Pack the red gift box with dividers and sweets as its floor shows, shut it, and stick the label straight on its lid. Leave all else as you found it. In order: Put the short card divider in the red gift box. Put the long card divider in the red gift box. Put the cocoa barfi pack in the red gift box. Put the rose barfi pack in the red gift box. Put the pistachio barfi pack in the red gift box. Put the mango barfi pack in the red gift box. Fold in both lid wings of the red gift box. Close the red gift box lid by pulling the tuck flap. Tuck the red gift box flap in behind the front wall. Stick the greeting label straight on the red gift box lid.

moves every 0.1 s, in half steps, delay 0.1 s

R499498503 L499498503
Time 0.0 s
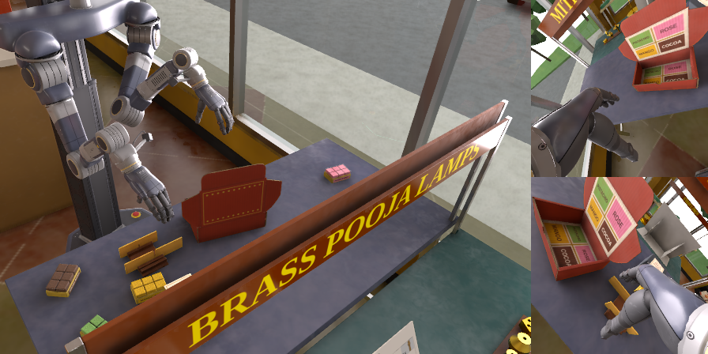C537 R434710487500600500585500448096t515488623i521606624m504606625r487607622l472604602e368709538 L469686568500600501415500553096t515512623i521394624m504394625r487393622l472396602e393687587

hold
L499500503i501500500r500511501l500502501
Li502500500m501500500r500542494l502524507
Li502500500m502500500r502564467l506554496
Lr503551448l507561468
Ll504538454
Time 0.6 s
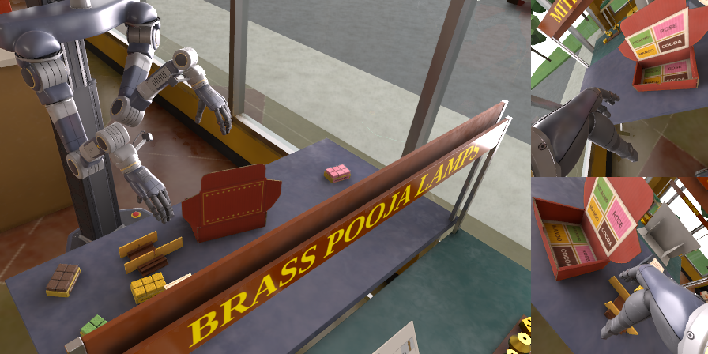C537 R434710487500600500585500448096t515488623i521606624m504606625r487607622l472604602e368709538 L469686568500600501415500553096t515512623i523395624m505394625r488437614l474423609e393687587

Ll502511463
Ll500500484
Lr500500495l501500494
hold
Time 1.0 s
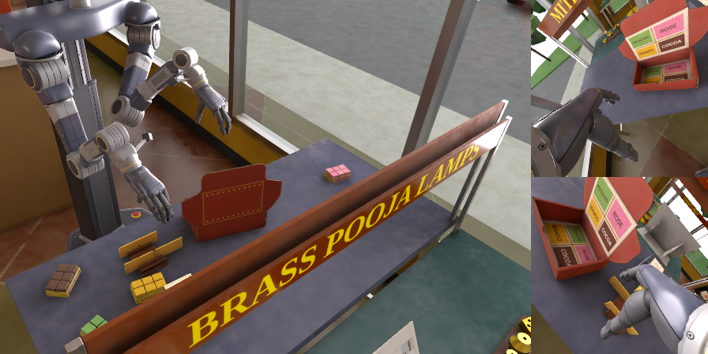C537 R434710487500600500585500448096t515488623i521606624m504606625r487607622l472604602e368709538 L469686568500600501415500553096t515512623i523394624m506394625r490460571l479461562e393687587

Ri501500500r500489501l500498501 Lr500499497
Ri502500500m501500500r500458494l502476507
Ri502500500m502500500r502437467l506446496
Rm502500500r503449447l507439468
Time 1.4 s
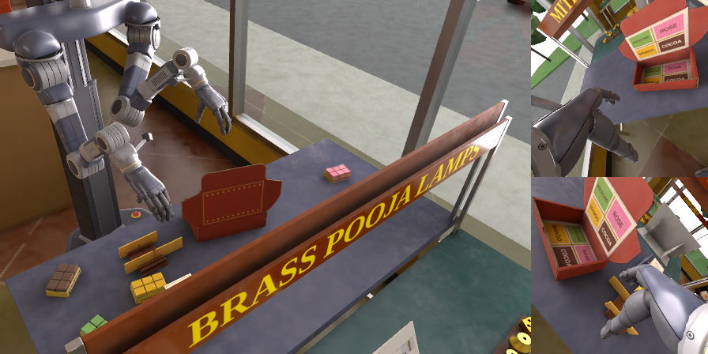C537 R434710487500600500585500448096t515488623i522605624m504606625r487590622l472598605e368709538 L469686568500600501415500553096t515512623i523394624m506394625r490460567l479461559e393687587

Rr502476456l505461455
Rr501496479l501489465
Rl500501483
Rt500501500i501498501m500499500r500501495 Lt500499500i501502501m500501500
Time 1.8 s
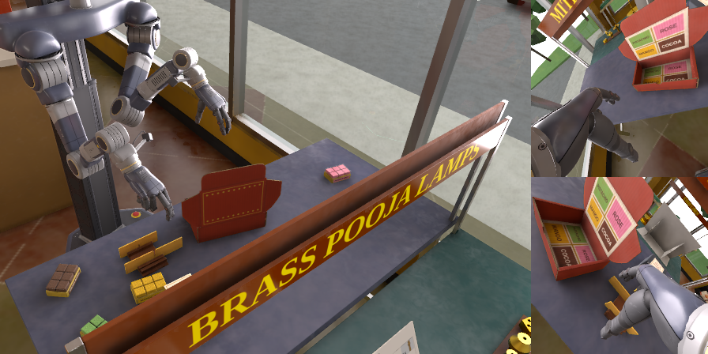C537 R434710487500600500585500448096t515488623i523606624m506606625r490539571l478538566e368709538 L469686568500600501415500553096t515512623i523394624m506394625r490460567l479461559e393687587

R487500495503498497500t500509501i501488501m500491500r500501496l501500497 Lt500491501i501512501m500509500
R468502481512498493500t500511501i500486501m500488500 Lt500488501i500514501m500512500
R445506469521496489500t500515501i500488500m500488500 Lt500486501i500512500m500512500
R427508458527494486500t500512500i500490499m500488500 Lt500489500i500510499m500512500
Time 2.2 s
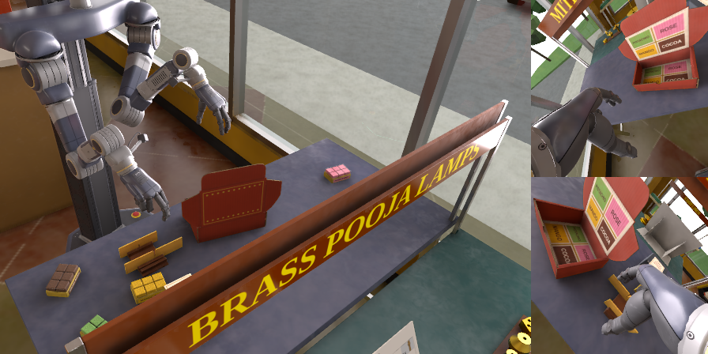C537 R431711485502600504586500449086t515495624i524594626m506599625r490540567l479539560e367709538 L469686568500600501415500553086t515505624i524406626m506402625r490460567l479461559e393687587

R418510453530492485500t500513500i500489500m500488500 Lt500491500i500511500m500512500
R417510451531492482500t500514500i500488500m500488500 Lt500490500i500512500m500512500
R419510450531494482500t500513500i500487500m500488500 Lt500488500i500513500m500512500
R420510452530494485500t500510500i500488500m500488500 Lt500489500i500512500m500512500
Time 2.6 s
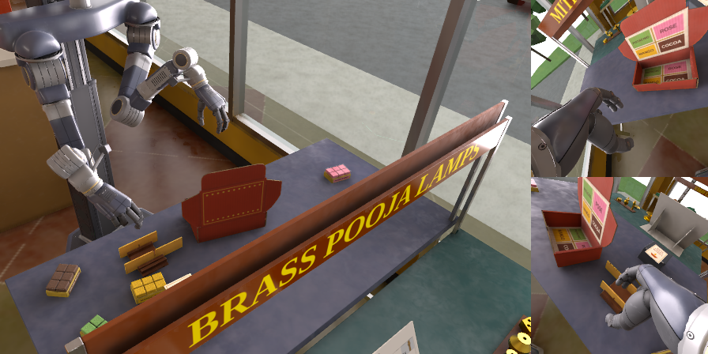C537 R415713475513595527589501454056t515511624i524581625m506584625r490540566l479539560e365708531 L469686568500600501415500553059t515492624i524419625m506416625r490460567l479461559e393687587

R430508461527494486500t500509500i500488500m500488500 Lt500490500i500512500m500512500
R445506469519494489500t500509500i500495500m500489500 Lt500490500i500505500m500511500
R466502482513496494500t500504500i500496500m500495500 Lt500491500i500504500m500505500
Rt500503500m500497500 Lt500497499i500504499m500502499r500500499
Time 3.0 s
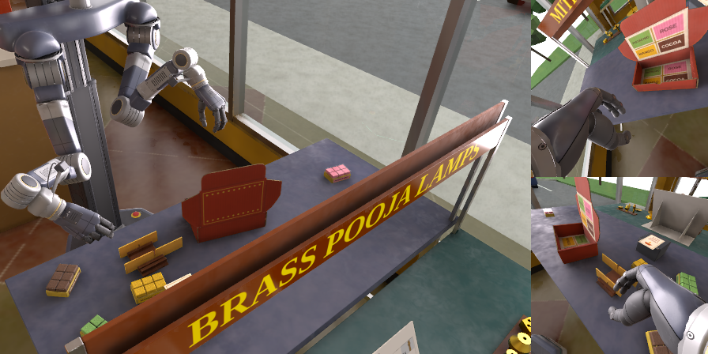C537 R400715466522586546591500458029t515524625i524567625m506569626r490540566l479539560e364703521 L469686568500600501415500553031t515478625i524433625m506431625r490460567l479461559e393687587

R499498503t500503499i500497499m500498499 Lt501484495i499511497m500509496r500500497l500499498
Rt501512497i499493498m500493498r500500497l500500498 Lt500495499i500502499m500503499r500500499l500499500
Rt500504499i500498499m500498499r500500499l500500499 Lt501485496i499505499m500507498r500500498l500500499
Rt501509498i499496499m500496499r500500498l500500498 Lt499506503i500494502m500496503r500500501l500500501
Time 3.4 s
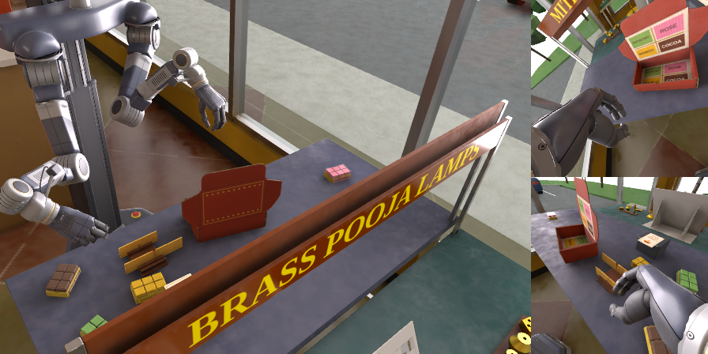C537 R399715466522585548591500458019t515530624i524563624m506564625r490540566l479539560e363703519 L469686568500600501415500553011t516466622i523440623m506439623r490460565l479461558e393687587

Rt499495501i500504501m500503501r500500501l500500501 Lt500498500i500501500m500501500r499500500
L498498505t499509503i501495502m500495502r500500502l500500501
Rt499494502 Li501497501r500500501
Li500497501
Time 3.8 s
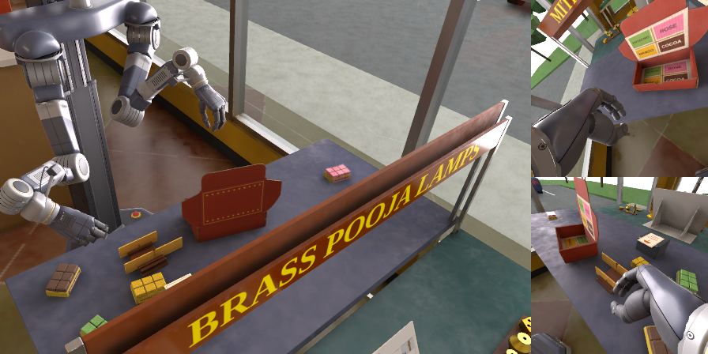C537 R399715466522585548591500458018t515531623i523564625m506564625r490540565l479539559e364703519 L469686568500600501415500553013t515466623i523438625m506438624r490460565l479461559e393687587

hold
hold
hold
L499496498
L496492486497502499500
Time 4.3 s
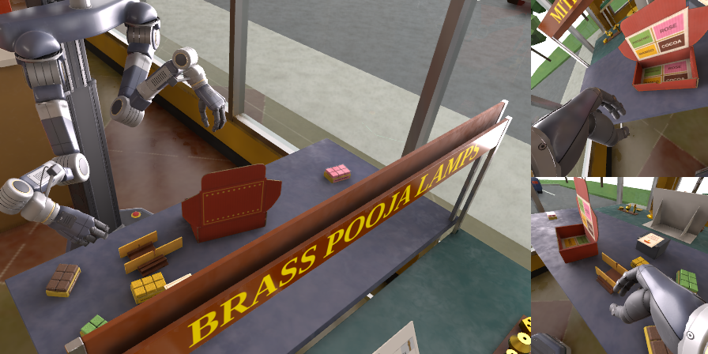C537 R399715466522585548591500458022t515528625i523565625m506565625r490540566l479539560e364703519 L469686569500600501415500553022t515471625i524435626m506435625r490460566l479461559e393687587

L494486472493504499500e504500500
L490478456490506498500e509500500
L486472443490508498500e510498498
L478466431488510497500e511496495
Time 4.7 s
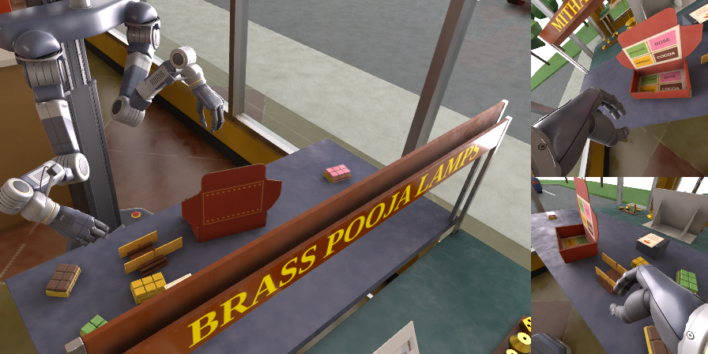C537 R399715466522585548591500458022t515528625i523565625m506565625r490540566l479539560e363703519 L468682560501600496417503556022t515471625i524435626m506435625r490460566l479461559e394687587

L470462421486512497500e511496495
L460460413487514499500e513496494
L448458407487516499500e517494495
L437460405487516499500e517496495
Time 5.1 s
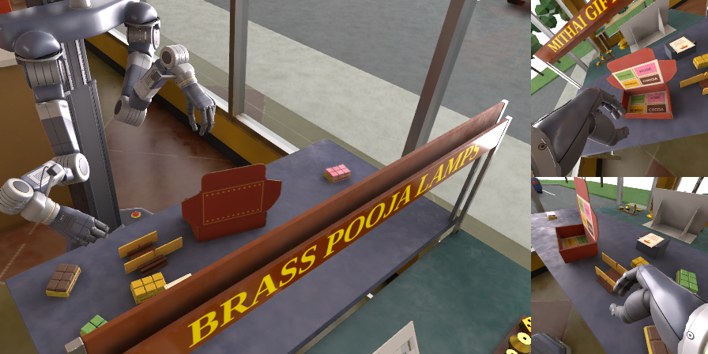C537 R399715466522585548591500458022t515528625i523565625m506565625r490540566l479539560e364703519 L460674541502599487423510563022t515471625i524435626m506435625r490460566l479461559e396686586

L425464404487516501500e519494494
L415470406491516504500e522492495
L407480412495516504500e524490494
L402494421498514505500e524492494
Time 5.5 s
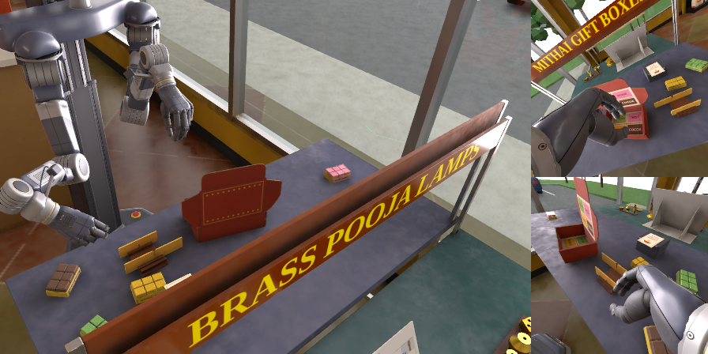C537 R399715466522585548591500458022t515528625i523565625m506565625r490540566l479539560e364703519 L443667519499598480431513571022t515471625i524435626m506435625r490460566l479461559e400684584

L400508430502512505500e524492494
L401522439506508504500e525488493
L408536451509504505500e526488495
L416550463511500504500e526488495
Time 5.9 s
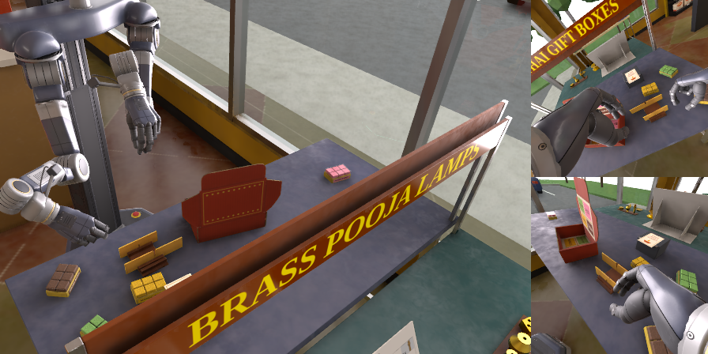C537 R399715466522585548591500458022t515528625i523565625m506565625r490540566l479539560e364703519 L422671503495599484436509576022t515471625i524435626m506435625r490460566l479461559e405682583

L430562474514496503500e526488495
L446572482516492502500e526486495
L463576490517486499500e526484495
L478578499516482497500e526484495
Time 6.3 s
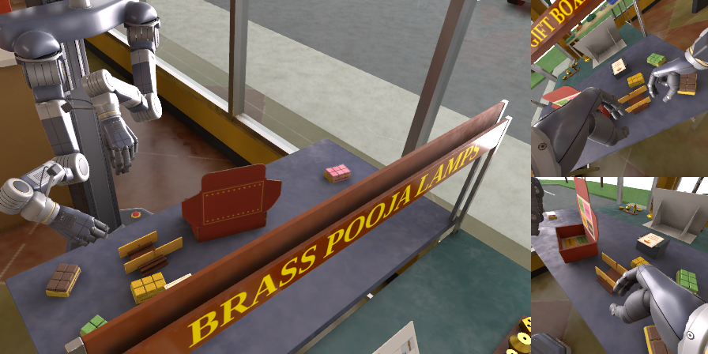C537 R399715466522585548591500458022t515528625i523565625m506565625r490540566l479539560e363703519 L408685498494600496432499574022t515471625i524435626m506435625r490460566l479461559e411679582

L492578506514480496500e524486496
L507574510513478494500e523486497
L516568512512476493500e518484496
L526560515509476492500e515486495
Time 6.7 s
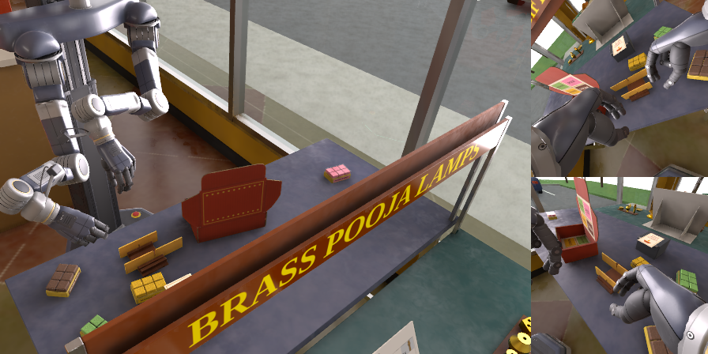C537 R399715466522585548591500458022t515528625i523565625m506565625r490540566l479539560e364703519 L408703499498600507421494561022t515471625i524435626m506435625r490460566l479461559e416676581

L531552517508478492500e516488497
L533546516508478492500e513488499
L533536516505480491500e509488496
L530528513503484492500e510488498
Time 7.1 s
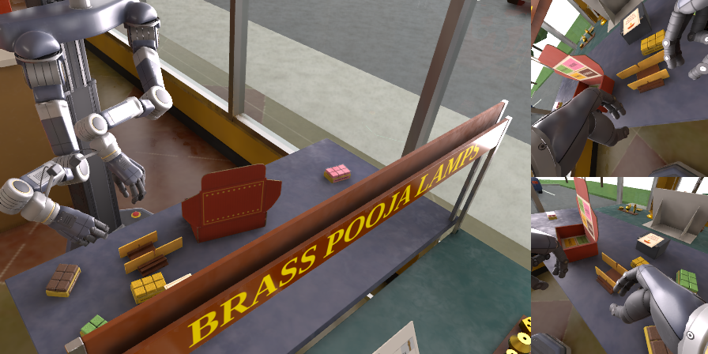C537 R399715466522585548591500458022t515528625i523565625m506565625r490540566l479539560e364703519 L415714502503599513411496546022t515471625i524435626m506435625r490460566l479461559e420673580

L525520511502486495500e507492501
L517512510500490496500e504494498
L510506509
L504500505499498498500
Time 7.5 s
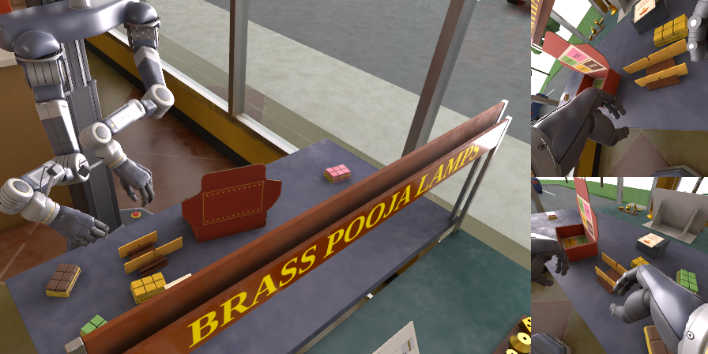C537 R399715466522585548591500458022t515528625i523565625m506565625r490540566l479539560e364703519 L420719504506599514407500537022t515471625i524435626m506435625r490460566l479461559e422672580

hold
hold
hold
hold
B505503493
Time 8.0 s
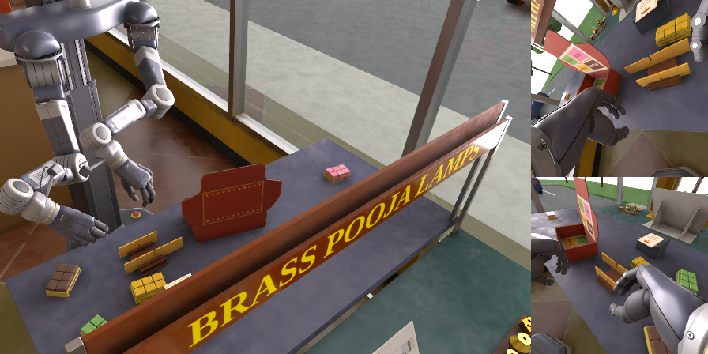C537 R399715466522585548591500458022t515528625i523565625m506565625r490540566l479539560e363703519 L420719504506599514407500537022t515471625i524435626m506435625r490460566l479461559e422672580

B515509481
B526515466
L508502503501500502500 B536520453
R505500502 B545524443
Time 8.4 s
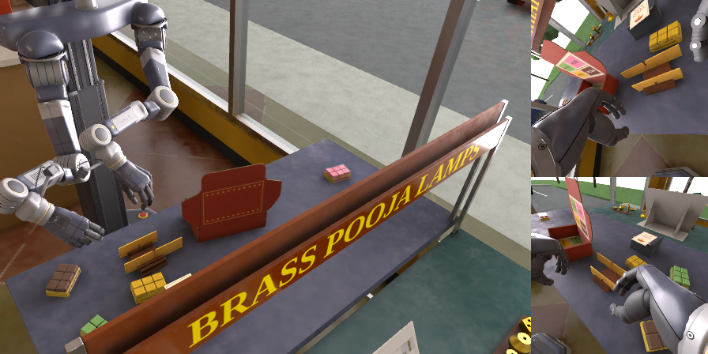C537 R396715463526585546588500452022t515528625i523565625m506565625r490540566l479539560e365703519 L421718500507599514410500544022t515471625i524435626m506435625r490460566l479461559e427672576

B551527435
B553528431
B554528430
B552527432
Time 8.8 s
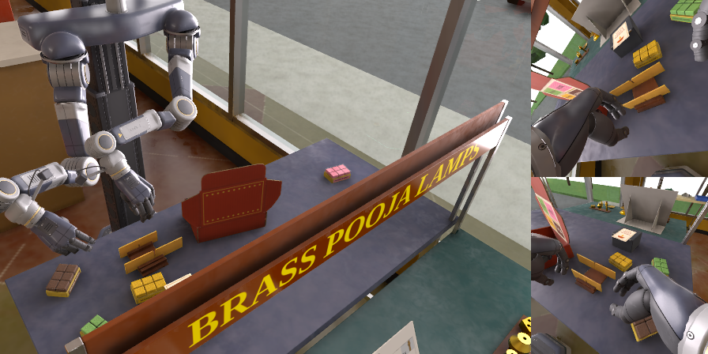C537 R392715455534585540576500435022t515528625i523565625m506565625r490540566l479539560e372703516 L424719486509599513421500561022t515471625i524435626m506435625r490460566l479461559e444672561

B548525437
B541522446
B532518458
B522512471
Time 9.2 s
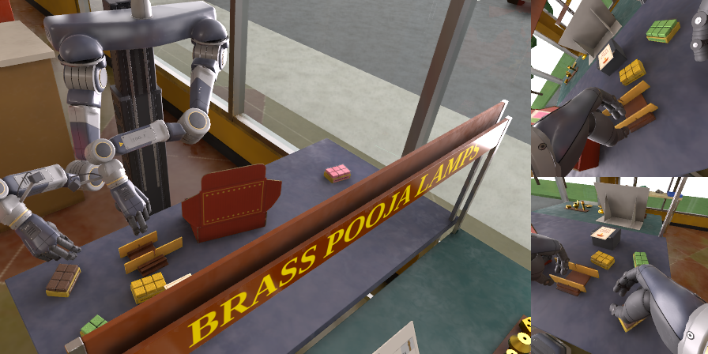C537 R386715448541585534563500422022t515528625i523565625m506565625r490540566l479539560e378703512 L423719473511599511433500574022t515471625i524435626m506435625r490460566l479461559e456672542

B511506485
hold
hold
hold
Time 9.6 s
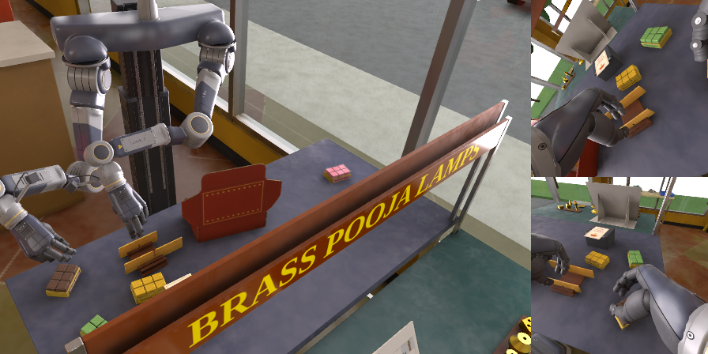C537 R384715447543585532560500420022t515528625i523565625m506565625r490540566l479539560e379703511 L422719471512599510436500577022t515471625i524435626m506435625r490460566l479461559e459672537

L504500500
hold
hold
hold
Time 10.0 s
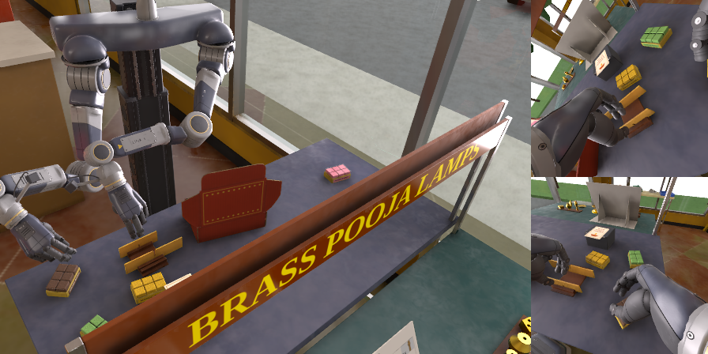C537 R384715447542585532560500420022t515528625i523565625m506565625r490540566l479539560e379703511 L422719471512599510436500577022t515471625i524435626m506435625r490460566l479461559e459672537

hold
L506510504t500498500i500501500m500501500
L512524501t501493499i500503499m500502499r500500499
L512530501t500497500i500504500m500503500r499500500
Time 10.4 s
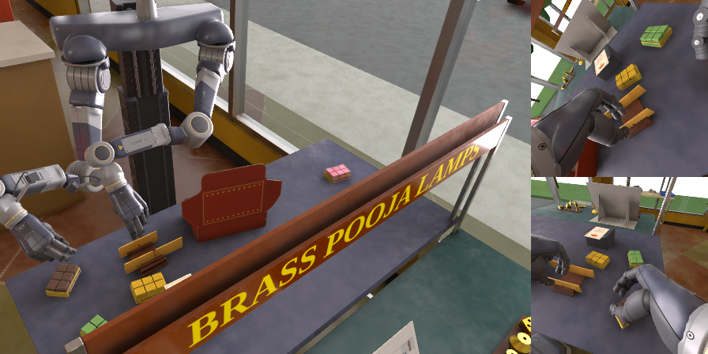C537 R384715447543585532560500420022t515528625i523565625m506565625r490540566l479539560e379703511 L423721471512599510436500577020t515471625i523435626m506435625r490460566l479461559e460672537

L508532503t500496499i500503499m500502499r499500500
L503530503t501492498i500504499m500504499r500500498l500500498
L502524504t500501500i500501500m500502500r501500500l500500501
L502514504i500499501l500500501
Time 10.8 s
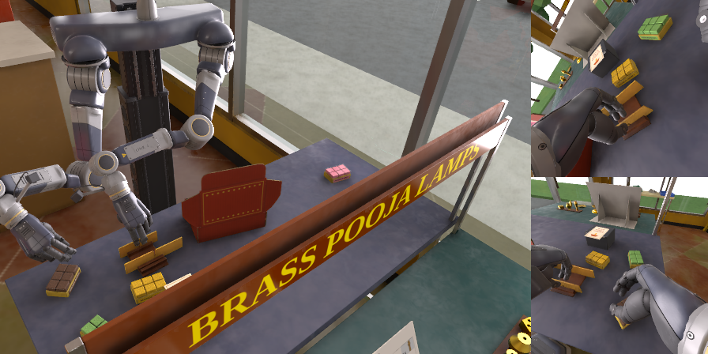C537 R384715447542585532560500420022t515528625i523565625m506565625r490540566l479539560e379703511 L424727471512599510436500577009t516463623i524440625m506439624r490460565l478461558e460675538

Lr500500501
hold
Lt500497500i500505500m500503500
Lt500495500i500506500m500504500
Li500506499m500504500
